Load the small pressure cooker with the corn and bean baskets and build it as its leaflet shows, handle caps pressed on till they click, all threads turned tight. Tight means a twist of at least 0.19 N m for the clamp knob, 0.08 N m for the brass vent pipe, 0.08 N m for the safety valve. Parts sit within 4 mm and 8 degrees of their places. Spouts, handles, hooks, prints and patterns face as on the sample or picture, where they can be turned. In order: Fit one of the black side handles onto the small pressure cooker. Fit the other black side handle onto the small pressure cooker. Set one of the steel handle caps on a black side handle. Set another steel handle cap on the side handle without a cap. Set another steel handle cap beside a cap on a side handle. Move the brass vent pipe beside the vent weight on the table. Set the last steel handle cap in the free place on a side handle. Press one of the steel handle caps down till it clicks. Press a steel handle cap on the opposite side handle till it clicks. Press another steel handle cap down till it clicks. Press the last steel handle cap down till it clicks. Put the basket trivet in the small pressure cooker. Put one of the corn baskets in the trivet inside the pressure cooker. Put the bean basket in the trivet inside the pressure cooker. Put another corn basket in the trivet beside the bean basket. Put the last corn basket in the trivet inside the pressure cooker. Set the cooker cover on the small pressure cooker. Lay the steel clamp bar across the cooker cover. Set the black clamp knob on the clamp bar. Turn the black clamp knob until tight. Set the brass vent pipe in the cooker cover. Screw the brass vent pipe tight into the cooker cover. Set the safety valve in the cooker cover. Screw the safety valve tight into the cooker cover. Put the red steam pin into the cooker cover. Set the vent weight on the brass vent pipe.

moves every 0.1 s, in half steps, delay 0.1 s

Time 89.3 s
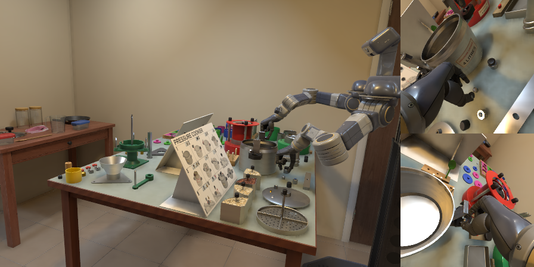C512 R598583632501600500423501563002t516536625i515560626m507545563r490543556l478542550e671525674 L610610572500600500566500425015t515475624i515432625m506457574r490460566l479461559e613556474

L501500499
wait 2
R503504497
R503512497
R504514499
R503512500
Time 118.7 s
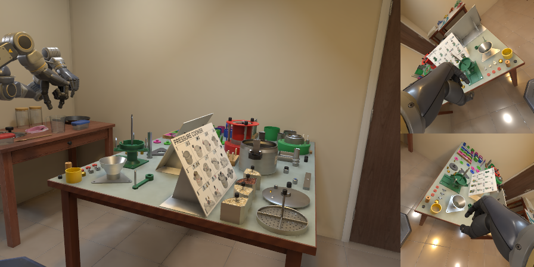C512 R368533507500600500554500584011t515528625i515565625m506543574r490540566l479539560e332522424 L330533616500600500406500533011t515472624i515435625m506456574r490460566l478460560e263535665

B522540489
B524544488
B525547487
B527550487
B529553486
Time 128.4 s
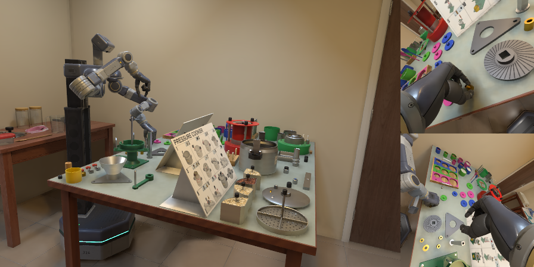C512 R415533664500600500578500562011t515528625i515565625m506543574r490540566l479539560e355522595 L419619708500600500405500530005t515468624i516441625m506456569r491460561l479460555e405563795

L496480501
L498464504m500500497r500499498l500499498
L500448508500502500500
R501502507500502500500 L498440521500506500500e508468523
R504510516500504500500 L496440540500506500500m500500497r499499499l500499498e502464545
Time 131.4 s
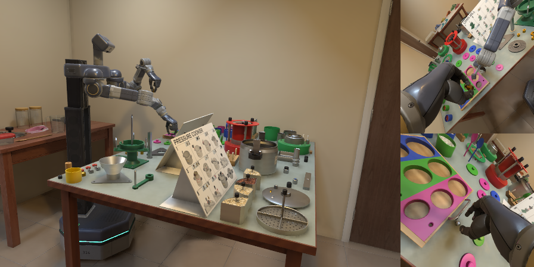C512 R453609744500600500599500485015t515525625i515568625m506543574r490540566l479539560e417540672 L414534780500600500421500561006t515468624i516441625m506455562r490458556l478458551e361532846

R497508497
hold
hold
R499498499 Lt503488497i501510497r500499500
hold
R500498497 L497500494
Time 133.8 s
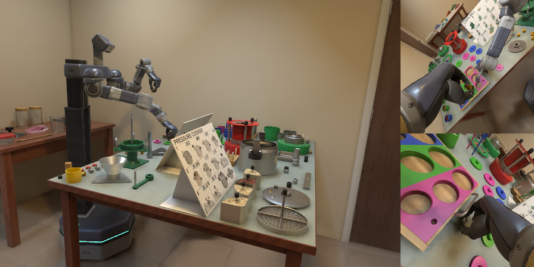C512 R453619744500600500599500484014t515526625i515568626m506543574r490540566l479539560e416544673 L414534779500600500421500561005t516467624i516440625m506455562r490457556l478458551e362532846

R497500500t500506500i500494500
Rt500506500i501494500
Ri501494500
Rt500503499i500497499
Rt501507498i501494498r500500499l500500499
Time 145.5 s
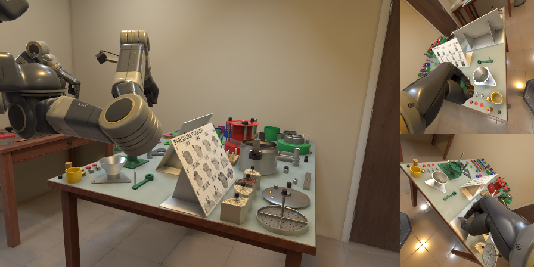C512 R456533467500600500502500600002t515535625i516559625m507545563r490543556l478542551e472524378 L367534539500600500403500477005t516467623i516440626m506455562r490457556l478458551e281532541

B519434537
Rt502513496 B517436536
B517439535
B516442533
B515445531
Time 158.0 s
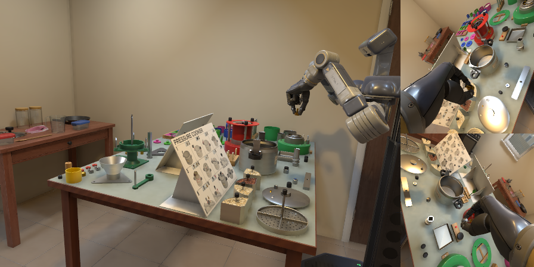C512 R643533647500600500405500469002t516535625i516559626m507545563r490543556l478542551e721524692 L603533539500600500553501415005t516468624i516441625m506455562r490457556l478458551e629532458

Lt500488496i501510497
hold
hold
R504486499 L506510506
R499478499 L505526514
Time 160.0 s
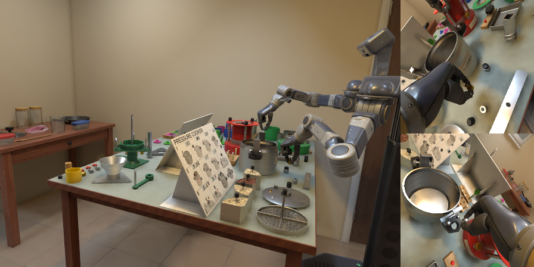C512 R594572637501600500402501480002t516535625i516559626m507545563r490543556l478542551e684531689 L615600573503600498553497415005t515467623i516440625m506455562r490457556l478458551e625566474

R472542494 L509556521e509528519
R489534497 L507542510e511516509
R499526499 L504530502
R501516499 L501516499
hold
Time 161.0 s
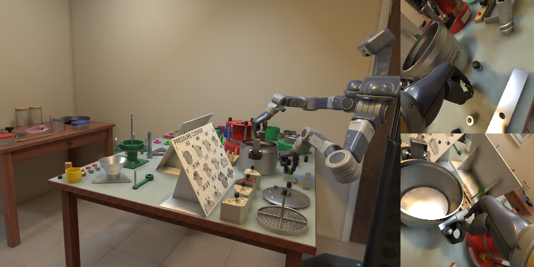C512 R588583636500600500402500481002t516535625i516559626m507545563r490543556l478542551e678537687 L617614577502600498553497415005t516467623i516440625m506455562r490457556l478458551e628572478

L500498497
hold
hold
hold
R500506500
R500512500
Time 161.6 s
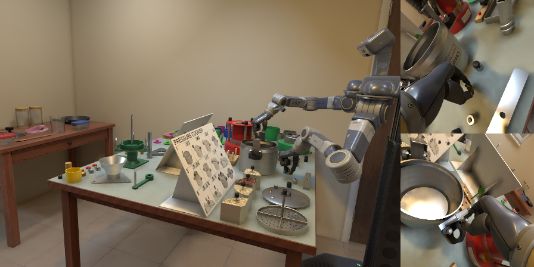C512 R588583636500600500402500481002t516535625i516559626m507545563r490543556l478542551e678538686 L617613577502600498553497415005t516467623i516440625m506455562r490457556l478458551e628572477

R501514499
R501514499
R501514499
R501510499
hold
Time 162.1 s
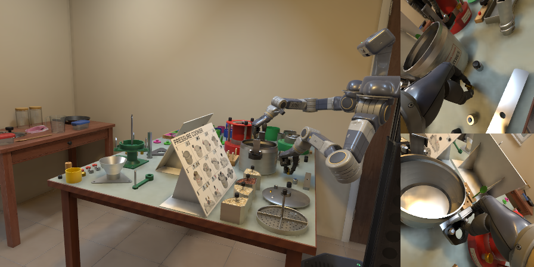C512 R588587636500600500402500481002t516535625i516559626m507545563r490543556l478542551e678540686 L617614577502600498553497415005t516467623i516440625m506455562r490457556l478458551e628572477

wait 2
R503500500t500506498i501493498
Rt500501500i500499500
Rt500498500i500502500
R501498499t500497500i500503500
Rt500496500i500504500
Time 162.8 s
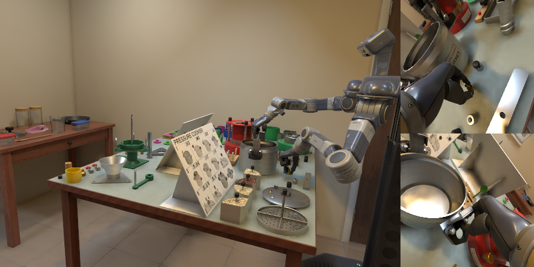C512 R588587636500600500402500481004t515534625i515561626m507545563r490543556l478542551e679540686 L617614577502600498553497415005t516467623i516440625m506455562r490457556l478458551e628572477

Rt500495500i499504500m500500502r500499502l500499501
Rm500497504r500497503l501498505
Rt500498500i500501500m500499507r500498506l500498503
Rm500500504r500499504l501498505
Rm500500503r500500503l500500503
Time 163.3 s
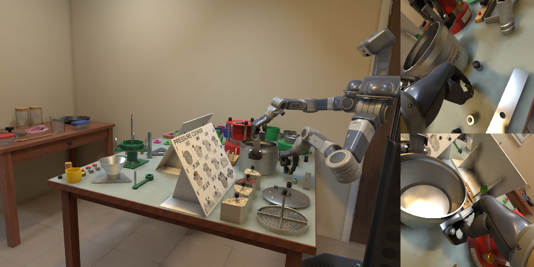C512 R588587636500600500402500481011t515529625i515566626m507543567r490540559l478540554e678540686 L617614577502600498553497415005t516467623i516440625m506455562r490457556l478458551e628572477

Rm500500502r500500502
Rr500500502l500500502
Rm500500502r500500502
Rm500500502r500500502
Rm500500502r500500502l501500501
Rm500500502r500500502 L501504499501500501500
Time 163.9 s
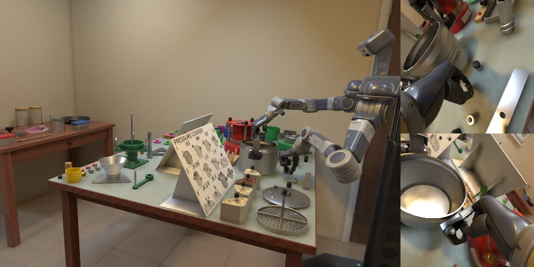C512 R588587636500600500402500481011t515528625i515565626m507543571r490540564l478540558e678540686 L617614577502600498553497415005t516467623i516440625m506455562r490457556l478458551e628572477

Rm500500502l501500501 L502510496507500507500
Rr500500501 L502514496510500507500
Rm499501501 L503514497508500506500
L503516500
L503514500501500501500
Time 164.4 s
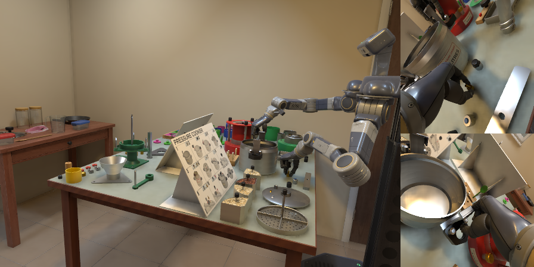C512 R588587636500600500402500481011t515528625i515565626m506543574r490540566l479540559e678540686 L616617577498600504553505415005t516467623i516440625m506455562r490457556l478458551e634574474

Rm500500501 L501508499
L501502499
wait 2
Lt500495499i501506498
Lt499500500i500500501
Lt500501500i500498500
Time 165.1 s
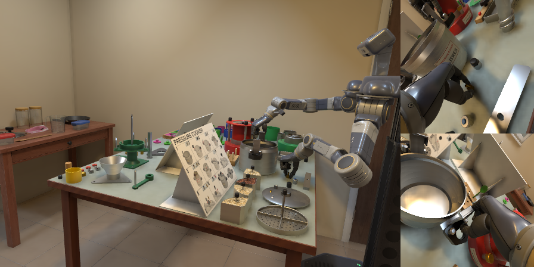C512 R588587636500600500402500481011t515528625i515565626m506543574r490540566l479540559e678540686 L617618577497600505553505415005t516467624i516440625m506455562r490457556l478458551e635574474

Lt500502500i499497500
Lt501504500i500497499
hold
Lt500502500i500497500m500500502r500501502l500501501
Lm500503504r500501504l501503503
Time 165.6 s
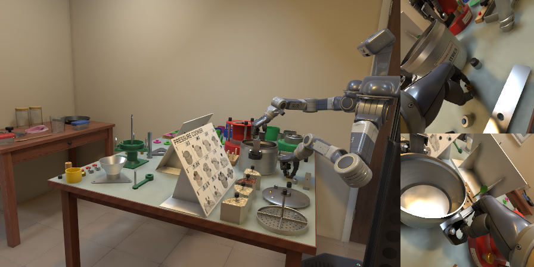C512 R588587636500600500402500481011t515528625i515565626m506543574r490540566l479540559e678540686 L617619577497600505553505415011t516471624i515436625m506455562r490457556l478458551e635574474

Lt499501500m500501505l501502505
Li500499500m500501508r500501507
Lr500501505l500500502
Lr500501505l500500503
Lm500500502
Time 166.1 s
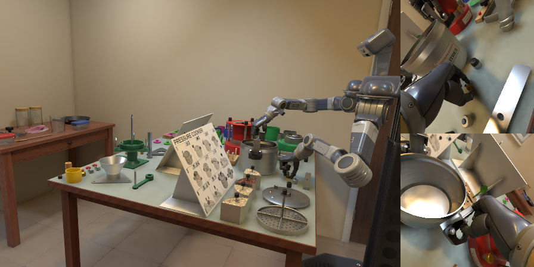C512 R588587636500600500402500481011t515528625i515565626m506543574r490540566l479540559e678540686 L617619577497600505553505415013t515473624i515433625m507457570r490459563l479461556e635574474

R501494499 L501494499m500500502l500500503
R501484499 L501480499m500500502
R501474499 L503458500500496500500m500500502
R503468500 L501434501500492500500
R503472500 L503438500500492500500
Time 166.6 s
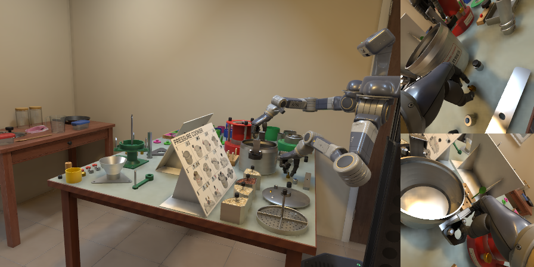C512 R588584636500600500402500481011t515528625i515565626m506543574r490540566l479540559e678539686 L616614577497600505554505416013t515473624i515433625m507457573r490460566l478461559e634574474

R503484500 L503468500
hold
hold
hold
hold
R501504499e496494498 L501454499500490500500t500498501i500502500
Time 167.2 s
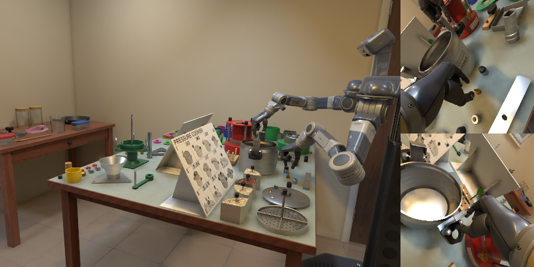C512 R588581636500600500402500481011t515528625i515565626m506543574r490540566l479540559e678537686 L617606577497600504557505418013t515473624i515433625m507457574r490460566l478461559e631574476

R501508499 L501410499499478499500t500497500i500504499e449492548
L503396500499474499500t500499500i500502500e431480566
L501398501497476500500t500497499i500504499e425468575
L501412501497480500500t500501500i500499500e432460571
R501500499 L501428499499482499500e445456555
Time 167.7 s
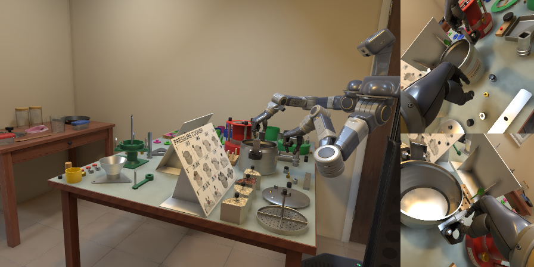C512 R588582636500600500402500481011t515528625i515565626m506543574r490540566l479540559e678537686 L616585577497600503570504429010t515471624i515436625m507457574r490460566l478461559e618570489

L495442486500484500500e461450523
L484456474500484500500e475444488
L470470468499484499500e487442463
L457480466499484499500e498440446
L442484480499482499500e498446458
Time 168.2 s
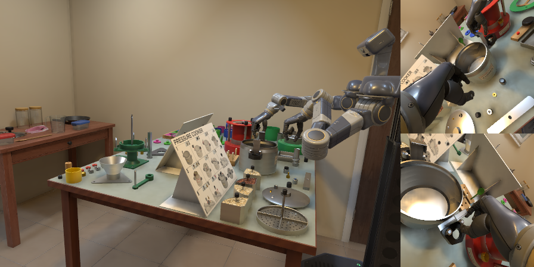C512 R588582636500600500402500481011t515528625i515565626m506543574r490540566l479540559e678537686 L612570573498600502581503442011t515471624i516435625m507457574r490460566l478461559e608555492

L428484494499480499500e495464483
L415484504500478500500e493478504
L409488506500476500500e491488514
L412508506499474499500e491494517
L422530505500470500500e493504518
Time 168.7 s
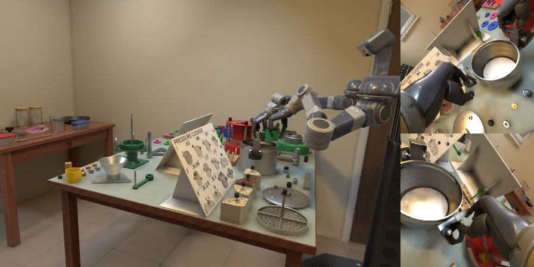C512 R588582636500600500402500481011t515528625i515565626m506543574r490540566l479540559e678537686 L591566571499600500591501459011t515471624i516435625m507457574r490460566l478461559e607546488

L445552503499470501500e497520517
L470568501499474501500e503528514
L490556501500482500500
L500536500500490500500
L503516500
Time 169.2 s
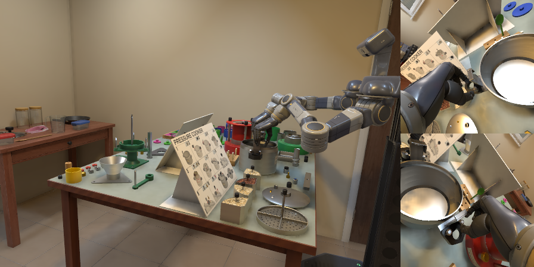C512 R588582636500600500402500481011t515528625i515565626m506543574r490540566l479540559e678537686 L577580572500600499598499482011t515471624i516435625m507457574r490460566l478461559e606550491

hold
hold
Rt500506500i500494500 L504500499501500501500t500497500i500502500
R501500499501500499500i500493500 Lt500496500i500503500
Rt500506500i501493500 L503500497503500500500
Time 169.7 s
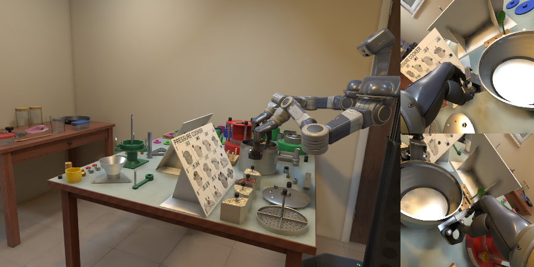C512 R588582636500600500402500481008t515531625i515563626m506543574r490540566l479540559e678537686 L578582572500600500599500484009t515470624i516436625m507457574r490460566l478461559e607552491

Rt500506499i501493499 L501500499t500496500i500503500
Rt500506500i501493500 Lt500497500i500503500
Ri500494500 Lt500497500i500503500
Rt499504500i500495500 Lt500497500i500504500
Rt500502499i501496499 Lt500497500
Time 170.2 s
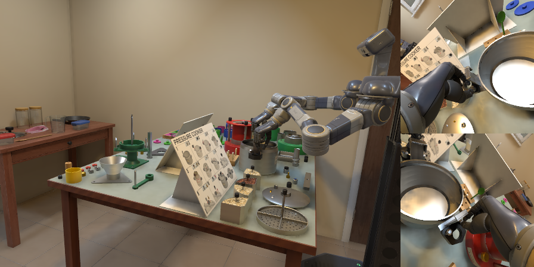C512 R588582636500600501402500481000t515539625i516553626m506543574r490540566l479540559e678536686 L578582572500600501599500484002t515465624i516440625m507457574r490460566l478461559e607553491

Rt500507498i501492498m500500499r500500499 Lt500497500i501504500
Rt501510497i502490497m500500497r500500497l500500497 Lt500496500i501504500
R501504499t500506498i500495498 L501504499i500504500
R501508499i501495498m500500497r500500497 L501508499t500496500i500504500
R501510499t500503499i500499500m500500497r500501498 L501510499t499496500i500504500
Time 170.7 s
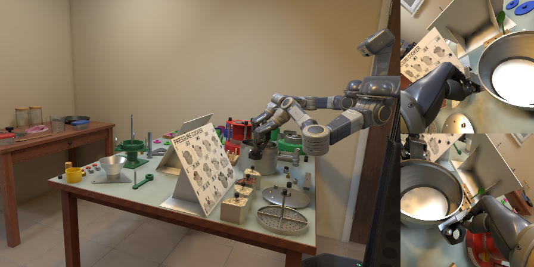C512 R588583636500600501402501481000t515539625i517550625m506543572r490540563l479540557e678537686 L578583572500600501599500484000t515460624i516446625m507457574r490460566l478461559e607553491

R501512501i500501500m500500499r500501500l500500501 L503512500t500498499i501502499
R503512500m500500501r500500502 L503512500t500492497i501508497m500500498r500500498l501500499
R503512500t501511497i502492497r500500501 L504514499t501487495i502513495m500500497r500500497l501500497
R503516500m500500499r500500499l500500499 L503516500t500492498i501509498m500500497
R501520501 L503520500t501493498m500500497r500500497
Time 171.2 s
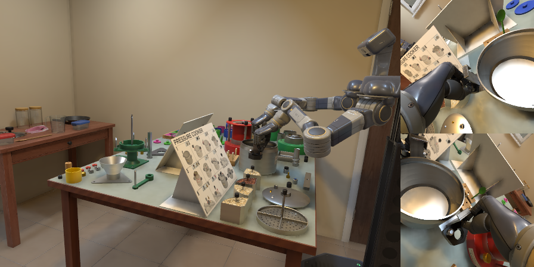C512 R588585636499600500402499481000t515539625i518549625m506543571r490541563l478540557e678538686 L578585572499600501599501484000t515458624i516447625m507457572r490460564l479461557e608554490

R503520500m500500497r500501498l500500498 Lm500500497r500500497l500499498
Ri500493497r500501498 L504520499m500500497
Lr499499498
Rl501501499
Rt501511497i501494498
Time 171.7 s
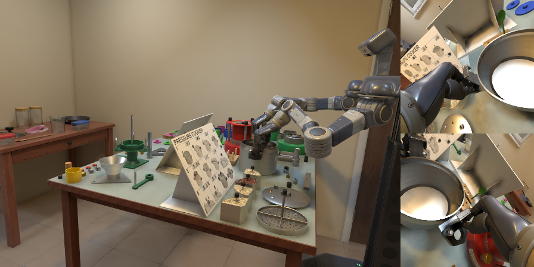C512 R587585636499600500402499481000t514538625i517548624m506543568r490542561l478540555e678539686 L577585572498600502599502484000t515459624i517449626m507457568r490459560l479460555e608555490

R504512502t501505499i501497499l501500500 L503512500t501495498i501504498m500500501r500500501l500500501
R504502502t501500500i500501500l500499501 L503502500t501501500i500497500m500500503r500500502l501501502
R503492500500500497500t500498500i500501501 L504492499t500507500i499491500m500500506l501502503
R504480499t500496499i499504501m500500501r500500501 L504482499t500508500i498487501r500500502l500501504
R506480497t500492499i498514501m500500503r500499503l500500502 L506482500t500506500i498487500r500500502l500501502
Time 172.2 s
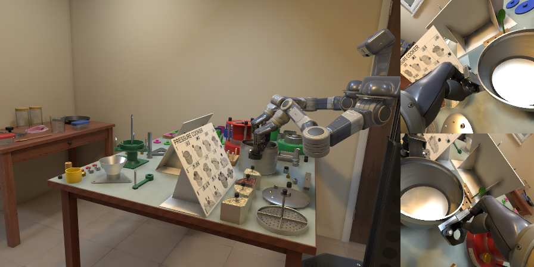C512 R587583636501600500402501481000t515536625i517550625m506543568r490542561l478539556e677538686 L577583572500600501599500484000t515464624i516443626m507457573r490459562l479461557e608554491

Rt500495499i498512500m500500504r500498503 Li499495499r500500502l500500502
Rt500498500m500500504r500499503 Lr500500502
Rr500500502l500500502 Li500502500r500500502
R500500500m500500502r500500502
L501498499
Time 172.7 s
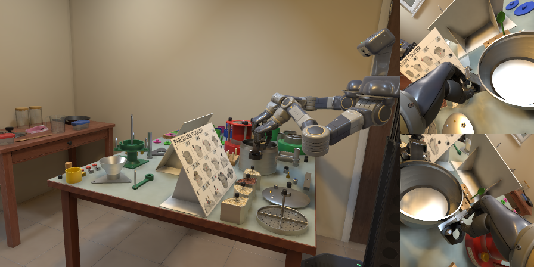C512 R588582636500600500402501481006t515532625i516561625m506543573r490540565l478539559e677537686 L578582572500600501599500484005t515468624i515438626m507457574r490459565l479461559e607553491

R501494499r500500501l501500501 L501494499e497490500
R501484499500504500500 L501484499500504500500
R501472499500512500500e494480500 L501472499500510500500
R501454499500522500500e486462497 L503454497500520500500
R504442499500528500500 L501442499500530500500
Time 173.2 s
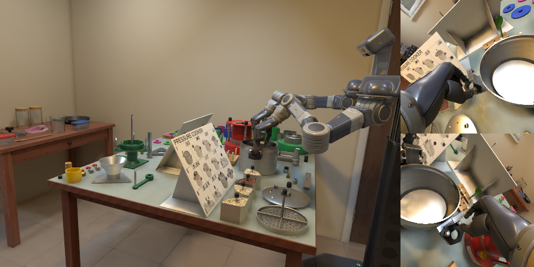C512 R588577636501600500401501488006t515532625i516561625m506543574r490540566l479539559e677535686 L578577572500600500598500478005t515468624i515439626m507457574r490459566l479461559e607551490

R509444495500530500500 L496446501500532500500
R517458492500530500500 L486458505500530500500
R531480489500530500500 L470480509501530501500
R541502488501532501500 L460502513500532500500
R541524485500532500500e493492496 L463524513500532500500e504512499
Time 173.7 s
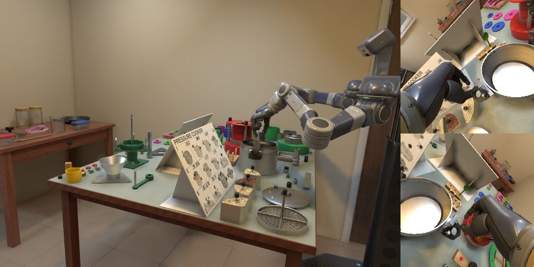C512 R593567634500600500401500517006t515532625i516561625m506543574r490540566l479539559e674526685 L573567573500600500587500450005t515468624i515439626m507457574r490459566l479461559e606546488

R534540487500532500500 L470540512501532501500e509520495
R520552492501532499500 L483552505501532501500
R510554496501530499500 L496554501500530500500
R504542499500522500500 L501544499500522500500
R503526500500514500500 L501528499501512501500
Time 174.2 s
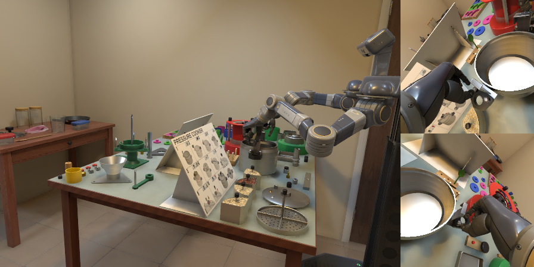C512 R599579632500600501411500545006t515532625i516561625m506543574r490540566l479539559e671528683 L567579575501600500569500427005t515468624i515439626m507457574r490459566l479461559e609552486

R503512500 L503512500501506501500
hold
hold
R503500500499502501500t500503500i500500501 L501498499497500500500t500498500i500503500
Rt500506500i500496501 L500498500t500495500i501506500
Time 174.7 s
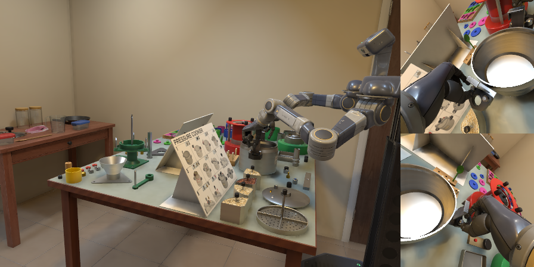C512 R599582632500600500413500549006t515532625i516561625m506543574r490540566l479539559e669530682 L567582575500600501565501424005t515468624i515439626m507457574r490459566l479461559e611555485

R503502500t500506500i500495500 L501500501t500495500i501506500
Rt500506500i501493500 Lt500495500i501506500
Rt500506500i501493500 Lt500495500i501506500
R503498497t500506500i501494500 Lt500495500
Rt501505498i501494498 Lt500495500
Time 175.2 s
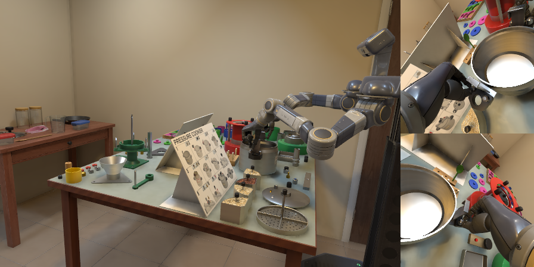C512 R599582632500600500413500550000t515540625i516554626m506543574r490540566l479539559e669530683 L567582575500600500565500424000t515461625i517447626m507457574r490459566l479461559e610554486

Rt501509497i502490497m500500498r500500498l500500498 Lt500495498i501506498
Rt501506498i501494498m500500497r500500497 Lm500500498r500500498l500499498
Rt500505499i500498499m500500497l500500497 Lt500496498i500504499m500500497
R501502501i500497499l500500499 L501502499t500496499i500501500m500500498
R501506501t500503499i499501500m500500501r500500501 L501506499t500495499l501500500
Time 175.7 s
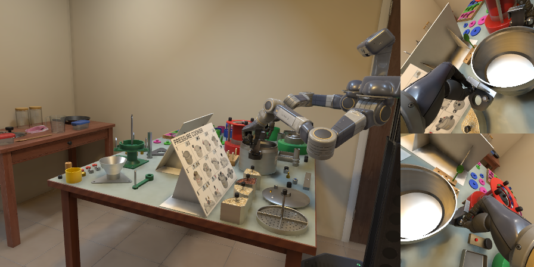C512 R599582632500600500413500550000t515540625i517550625m506543571r490540563l479539557e669531682 L567582575500600500565500424000t515461625i517450625m507457572r490459564l478460558e610555486

R503510500i500501500l500500502 L501510499t501493498i501504499l501500500
R501512499m500500502r500500502 L503512500m500500498r500500499l501500499
R501512499m500500502 L503512500r500500498l500500498
R503512500t501511497i501494498m500500501e499500499 L501512499t501493498i501506498m500500498
R503516500t501513497i501492497m500500498r500501498l500500498 L501516499t501489497i501511496m500500498r500499498l500500498
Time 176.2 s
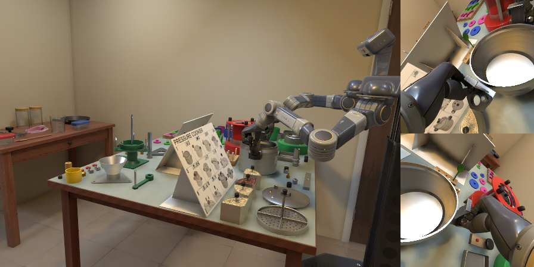C512 R599584632499600500413500550000t514539625i517550625m506543573r490540565l479539559e669532682 L567584576500600500565500424000t515460624i517449625m507457570r490459562l479460556e611556486

R503518500m500500497r500500497 L501520499t501490497i501510496r500499498
R503520500m500500497l500500497 L501520499i501509497
Rt502513496m500500497r499500497l500501498
Lm500500499
Rm500500498
hold
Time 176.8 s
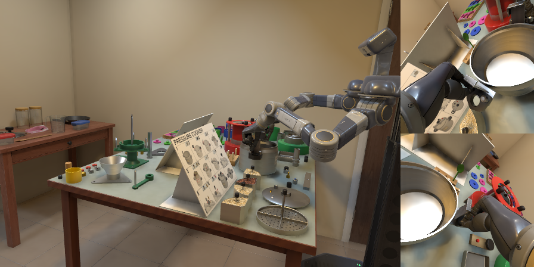C512 R599585632498600500413499549000t514539626i517549625m506543569r490541561l478540555e669532682 L567585576499600501565501424000t514461625i517451625m507456568r490459560l479460555e612557486

R501516499t501507498i501496499 L501514499t501494499i501505499
R501506499t500501500i500499500m500500501 L501504499t500499500i500501500m500500501
R503496500t500499500i500502501 L501494499t500501500i500499500
R504486499t500497500i499503501 L501484499t500503500i500498501e493484498
R504480499t500496499i499505501r500500501 L504480499t500507499i498491500m500500502r500500502l500500502
Rt500491499i498512501m500500503r500500502l500499502 Lt501508499i499489500m500500504
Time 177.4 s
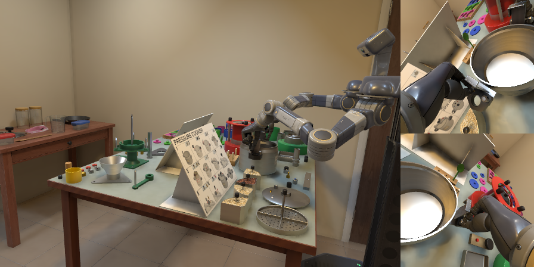C512 R599584632500600500413500550000t514538626i517551626m506543569r490541561l478540555e669531682 L566583576500600500565500424000t514462625i517449626m507456568r490459560l479460555e611555486

Rt501495499i499510500m500500504r500500504l501499503 L504494499t501505500i499491500m500500504l500500503
Ri499507499r500500504l501499503 Lr500500502
Ri500502499m500500502r500500502l501499502 Lt500499500m500500502r500500502
Rm500500501r500500502 Lr500500502l500500501
R501498499l500500501 Lr500500502
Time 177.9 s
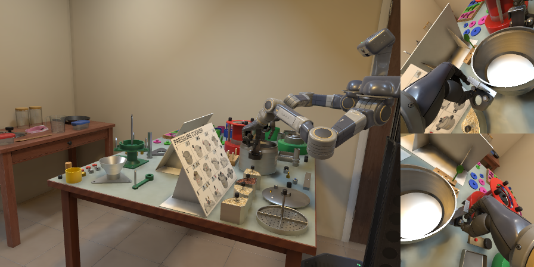C512 R599582632500600500413500550006t515532625i516561625m506544574r490540565l479539559e669530683 L566582575500600500565500424006t515468625i516439626m507457573r490459564l478460558e610554486

R501488499 L503492500l501500501
R503476500 L503484500r500501501
R504464502500496500500e501478501 L503492500r500501501
R506454503500494500500e508472506 L503504500l500501501e500498500
R515458510500488500500e524480513 L501508499e500502500
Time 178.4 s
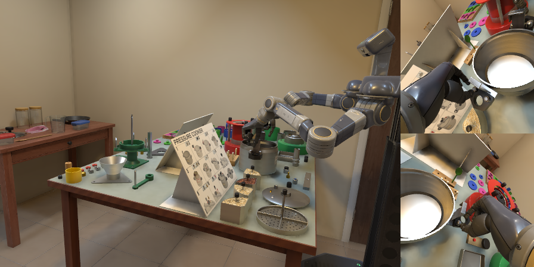C512 R599577632500600500413500549006t515532625i516561625m506544574r490540566l478539559e670528683 L567580576500600500565500424005t515468624i516438626m507457574r490459566l479460559e610553486

R529468519500484500500e545490524 L501502499e498504504
R546472534500478500500e573494533
R558472547500474500500
R568470554500472500500
R574470554500468500500
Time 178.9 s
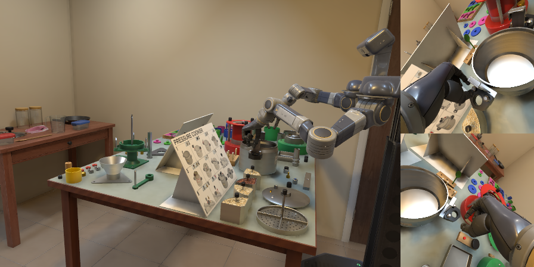C512 R608568639500600500405500533006t515532625i516561625m506544574r490540566l478539559e686524690 L567581575500600500565500424005t515468624i516438626m507457574r490460566l479461560e610553486

R575468555500468500500
R574468557499468499500e623522499 Le499498501
R574470557499468499500e615526490
R574468557500468500500e598530481
R574468557500466500500e583530476
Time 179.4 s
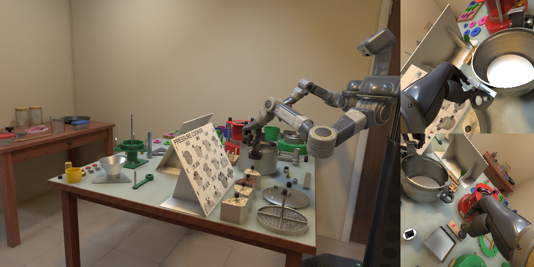C512 R628559655500600499400500503006t515532625i516561625m506544574r490540566l478539559e720530692 L567581576500600500565500424005t515468624i516438626m507457574r490460566l479461560e610553486

R572470555501466499500
R568472551501470499500
R561474544500474500500
R545482532501480499500
R526488519501488499500
